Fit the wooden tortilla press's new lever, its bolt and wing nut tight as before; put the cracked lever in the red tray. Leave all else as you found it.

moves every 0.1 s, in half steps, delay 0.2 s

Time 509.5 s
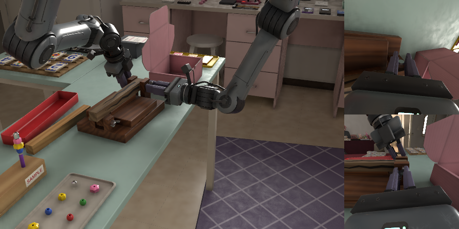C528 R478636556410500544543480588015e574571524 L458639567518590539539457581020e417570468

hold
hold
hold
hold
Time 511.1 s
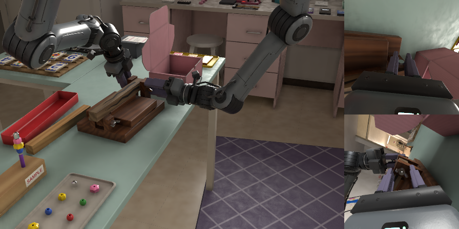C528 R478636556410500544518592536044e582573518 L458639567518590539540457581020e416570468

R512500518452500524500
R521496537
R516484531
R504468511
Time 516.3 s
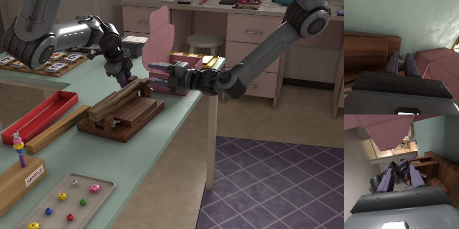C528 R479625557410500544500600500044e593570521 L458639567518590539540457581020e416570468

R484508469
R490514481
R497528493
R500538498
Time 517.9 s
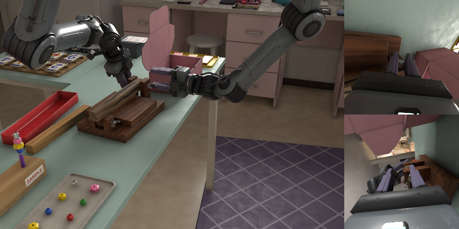C528 R481628562410500544500600500044e592570522 L458639567519590539539457581020e416570468

R496490491
hold
hold
hold
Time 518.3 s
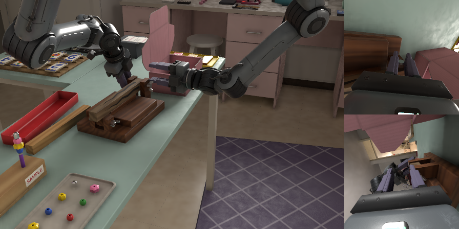C528 R480625560410500544500600500044e594569523 L458639567518590539540457581020e416570468

R490500481
R483500465
R478502457
R480502459e486508490
R486508468
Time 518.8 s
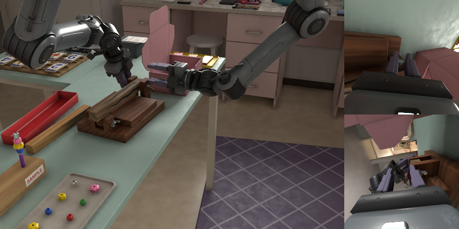C528 R478625556410500544500600500044e592571520 L458639567518590539540457581020e416570468

R491514483
R497528493
R499536496
R503534504
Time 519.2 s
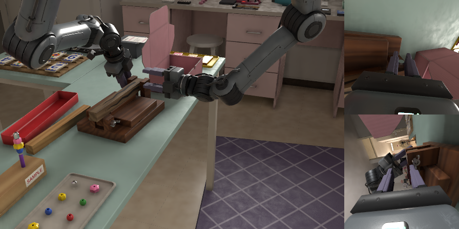C528 R475627550410500544500600500043e588573518 L458639567518590539540457581020e416570468

R506524511
R513510526
R517504533
R513510526
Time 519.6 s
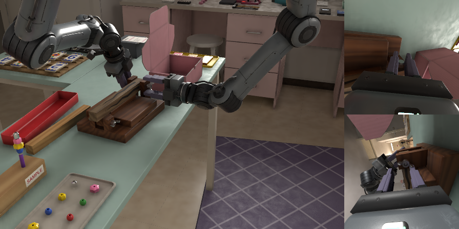C528 R476633552410500544500600500043e586574516 L458639567518590539539457581020e417570468

R509516513
R502512500
R500504498
hold
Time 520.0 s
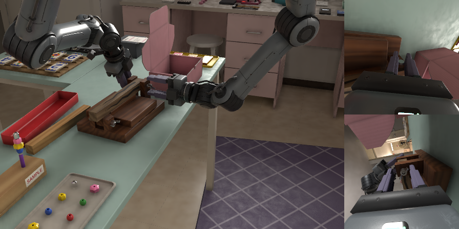C528 R478636556410500544500600500044e584574516 L459639567519590539539457581020e416570468

R500500500500500500460
R500500500500500500460
R500500500500500500460
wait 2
R500500500500500500470
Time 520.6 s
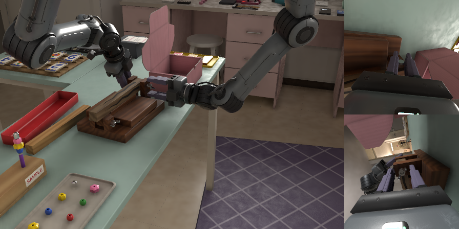C528 R478636556410500544500600500037e584574515 L458639567519590539540457581020e416570468

hold
hold
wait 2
R500500500506500497500
R500500500530500486500
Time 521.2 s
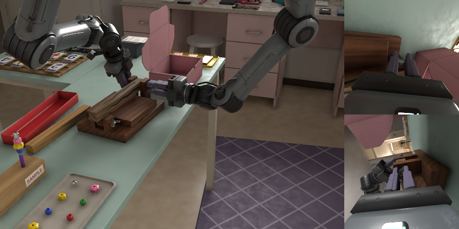C528 R478636556410500544500600500015e584574515 L458639567519590539540457581020e416570468

R500500500554500473500
R500500500565500467500
R500500500569500464500
R500500500569500464500
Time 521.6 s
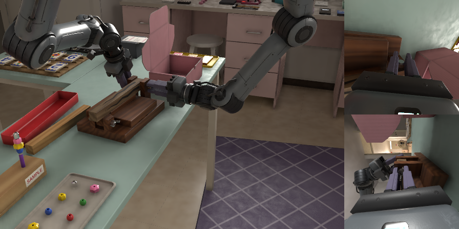C528 R478636556410500544513595528015e583574518 L458639567519590539540457581020e416570468

R500500500567500467500
R500500500567500467500
R500500500563500469500e483494516
R504500499539500480500
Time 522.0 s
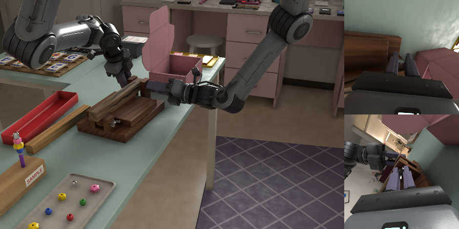C528 R478636556410500544535562570015e580573521 L458639567518590539540457581020e416570468

R506500497513500493500
R507500497
R506500497
hold
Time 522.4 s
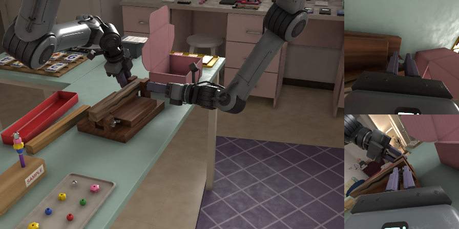C528 R479636555410500544541539583015e579572522 L459639567518590539540457581020e416570468

hold
hold
L494500503
L487500507
R500500500 L476500513
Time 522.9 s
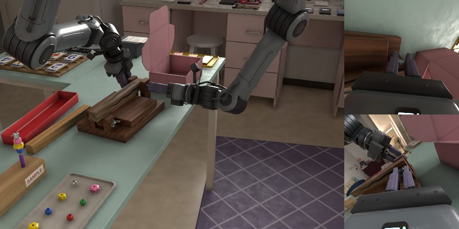C528 R480636555410500544540539583015e580572522 L458639567518590539540457581020e416570468

L469500516
L463500517
L465500517
L467500517
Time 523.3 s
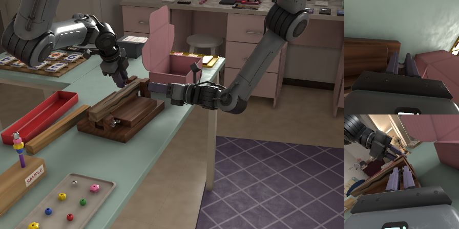C528 R480636555410500544541539583015e580572522 L453639570518590539540457581020e415568470

L467500517
L476502513497500496500
L487506507495500493500
L496510503493500487500
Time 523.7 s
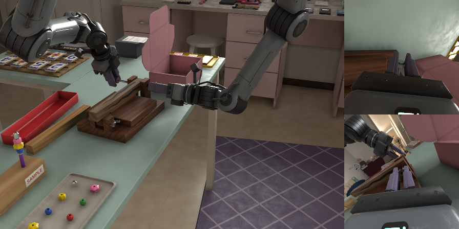C528 R480636555410500544541539583015e580572522 L445640573519590538539457581020e413567474

L502512500493500485523
L502508500496500491500
hold
hold
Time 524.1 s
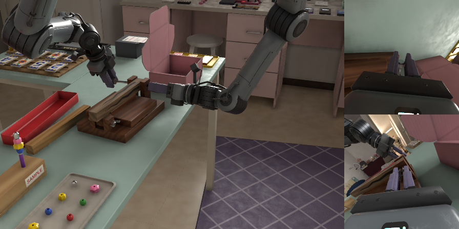C528 R480636555410500544541539583015e580572522 L445642574527590534536458583020e414566477

hold
hold
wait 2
L497488494500500500511
L491472487
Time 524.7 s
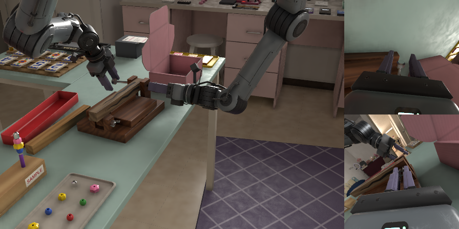C528 R480636555410500544540539583015e580572522 L445642574528590534535457583043e414566477

L486452478500506502500e482494479
L488442470503514506500
L499456464509526513500
L511476461512540518500
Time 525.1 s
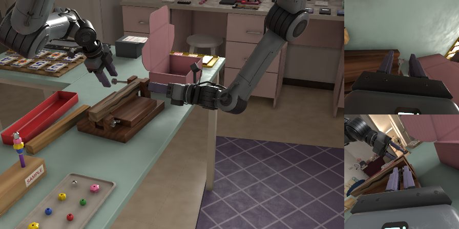C528 R480636555410500544540539583015e580572522 L443634570528590534539457582054e410565472

L519488460514548520500
L521490459514552522500
L521490459515552524500
L521490459515552524500
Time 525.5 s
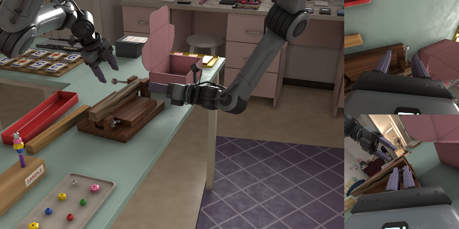C528 R480636555410500544540539583015e580572522 L445629562525590534567458561054e404562466

L521492459515552524500
L521490459512552522500e484488479
L521490459512552522500
L521490459513552524500
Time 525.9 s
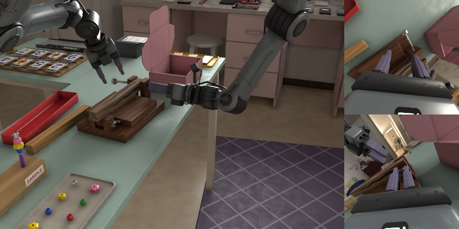C528 R480636555410500544540539583015e580572522 L450626552522591535592468524054e399559461

L520490457513552524500
L521490459513550524500
L519492462510548522500
L516492468508542519500
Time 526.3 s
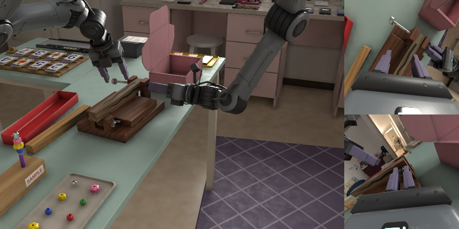C528 R480636555410500544540539583015e580572522 L455624543519592535598486483054e395555457

R500500500 L510494480506528511500
L506498489503514506500
L501500494501506504500
hold
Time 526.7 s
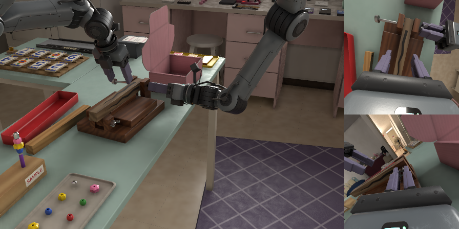C528 R480636555410500544540539583015e580572522 L458623537517592536591499457054e393553456

hold
hold
L503506504
L503514506
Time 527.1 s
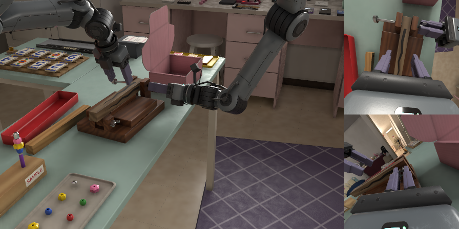C528 R480636555410500544540539583015e580572522 L458623537517592536590501456054e393553456

L506528511
L507542515
L508546519
L507544517500500500460
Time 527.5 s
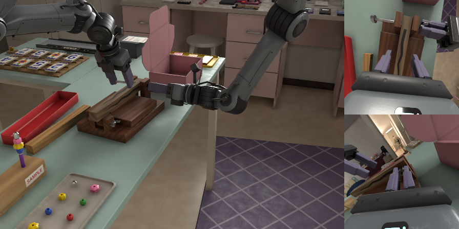C528 R480636555410500544541539583015e580572522 L459629539517592536590500456054e395556457

L507532513500500500460
L505520507500500500460
hold
L500502500500500500460
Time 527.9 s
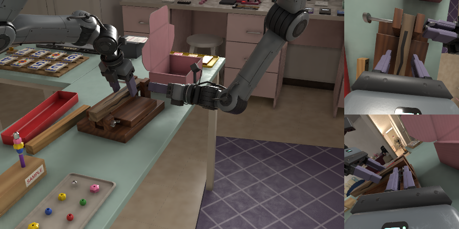C528 R480636555410500544541539583015e580572522 L460636542517592535590500456045e398558459

L498500500500500500469
hold
hold
hold
L500490500
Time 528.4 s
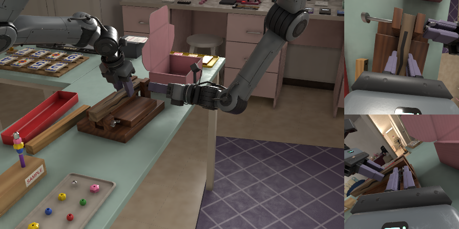C528 R480636555410500544540539583015e580572522 L460636542517592535590500456027e398558459

L500474500
L500448500
L496428501e489490506
L478430502500498500500
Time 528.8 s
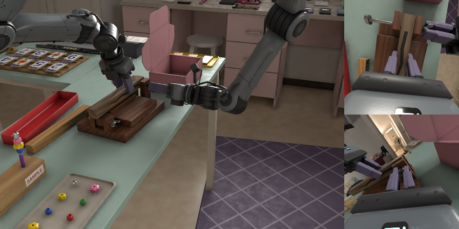C528 R480636555410500544540539583015e580572522 L460630542517592536590500456027e397557459

L456446502500496500500
L425470504500494500500
L399490505498492500500
L385500504498492500500
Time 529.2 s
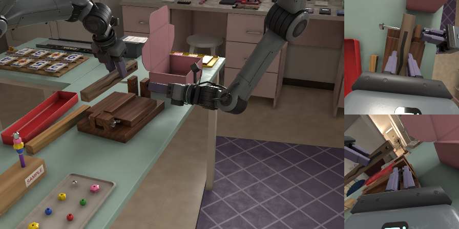C528 R480636555410500544540539583015e580572522 L451619542516592536591500459027e391551458

L381502505500490500500
L381510507500490500500
L381524507500490500500
L381546505500490502500
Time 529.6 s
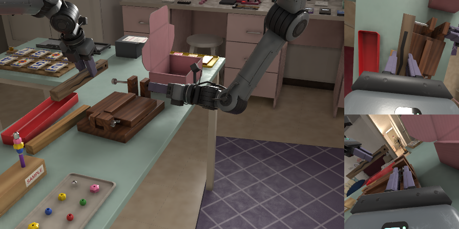C528 R480636555410500544540539583015e580572522 L425620543514592537594500465027e383540452

L385564504500490502500
L403572504500492500500
L427566502500494500500
L459546500
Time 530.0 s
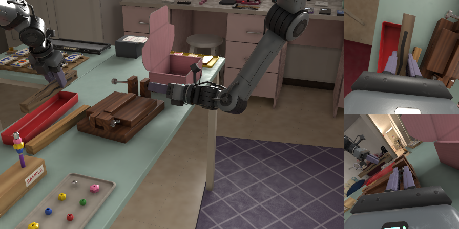C528 R480636555410500544541539583015e580572522 L400633544511592538596500472027e382538450

L484526499
L498510502
L500502502
hold
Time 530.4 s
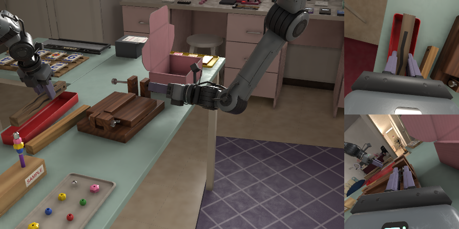C528 R480636555410500544541539583015e580572522 L395640544511592538596500473027e383541451

hold
L500502500
L500506500
L500516500
L500526502
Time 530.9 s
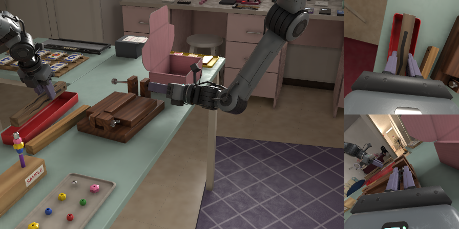C528 R480636555410500544540539583015e580572522 L394640544510592538596500473027e384541451

L500534502
L500538502500502500500e518526509
L500536500
L500530498
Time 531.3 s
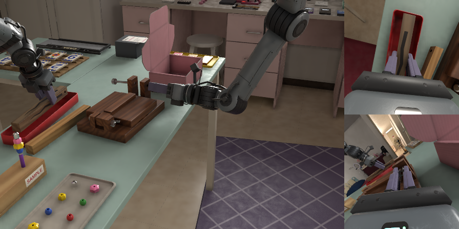C528 R480636555410500544541539583015e580572522 L394647545511592538596500473027e387546453

L500518500
L498510500500502500514
L500504500
hold
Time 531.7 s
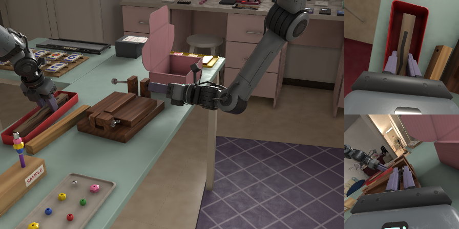C528 R480636555410500544541539583015e580572522 L395652545511592538596500472027e389548455

hold
hold
hold
L500486500500500500507
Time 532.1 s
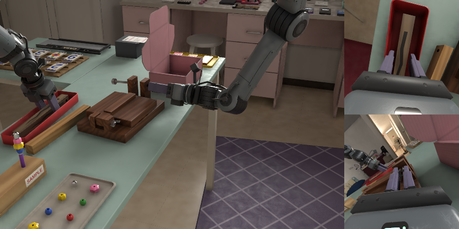C528 R480636555410500544540539583015e580572522 L395653545512592538596500471041e389548455

L502468498
L506446489
L517436472498504500500
L538454444498510500500
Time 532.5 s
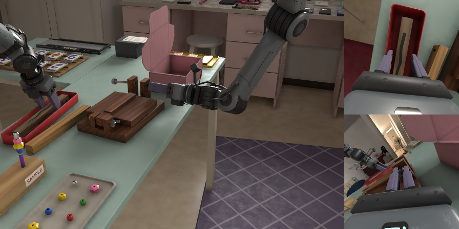C528 R480636555410500544540539583015e580572522 L395646544511592538596500471048e386545452

L556478422500514500500
L564492410500514500500
L559492417500514500500
L540494445500510500500
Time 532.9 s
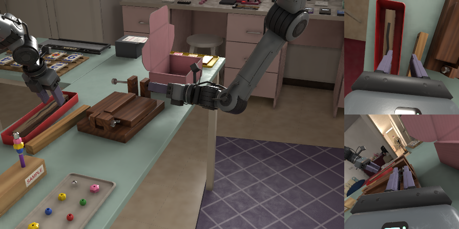C528 R480636555410500544540539583015e580572522 L406639528514592536593500463048e380534441

L521498472500506498500
L508500490
hold
hold
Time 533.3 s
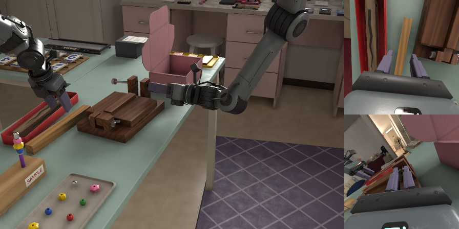C528 R480636555410500544540539583015e580572522 L412638520516592535591500458048e379530438

L500504502
L503512504
L505524507
L507534513
L507538515
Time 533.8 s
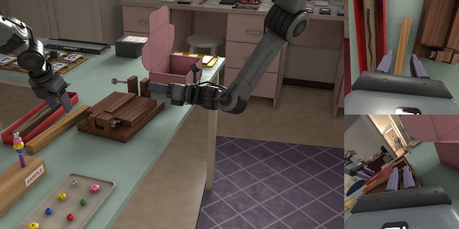C528 R480636555410500544541539583015e580572522 L413640521517592535591500458048e380533438

L509540515
L509542515
L507538515500500502460
L504524511500500502460
